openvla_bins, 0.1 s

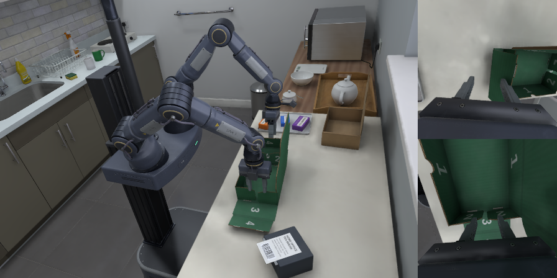R 184 186 1160, 17 82 54, 92 7 -39, 46. L 288 -20 1385, 6 94 34, -36 34 -87, 59. Base. Camera 899, -14 -82 -55

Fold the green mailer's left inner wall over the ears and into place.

128 128 128 128 128 128 115 126 136 124 117 127 132 138 128 128 128
